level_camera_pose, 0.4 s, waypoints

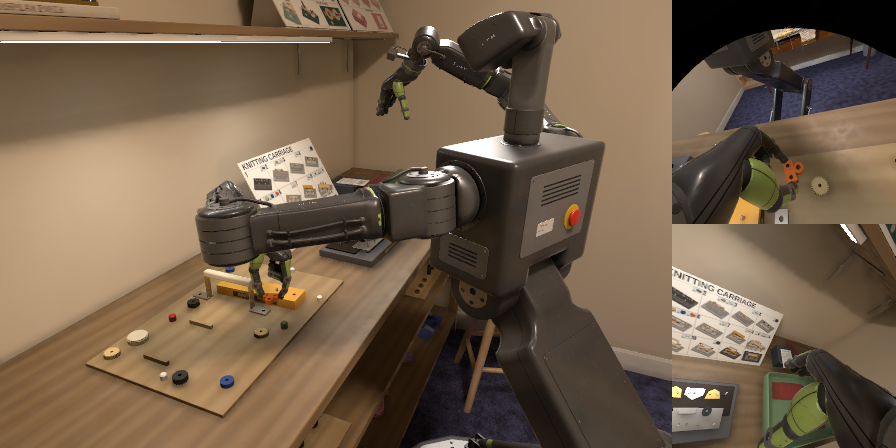R 165 190 1358, 0 100 0, -58 0 81, 96, tips 15 -12 123, 21 106 124, 4 106 125, -13 107 122, -28 104 102. L -144 485 834, -3 96 -29, -100 0 10, 16, tips 15 -25 124, 15 -67 125, 6 -45 62, -10 -43 56, -22 -41 51. Base. Camera 574, -1 37 93, 100 1 0
R541547589500600500442500581096t500500500i500500500m500500500r500500500l500500500 L464621458497596471400500510016t500500500i500500500m500500500r500500500l500500500 B500500500

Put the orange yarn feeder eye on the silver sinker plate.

L464621458497596471400499508000t500489498i501511498m500501501l501501501 B507478398
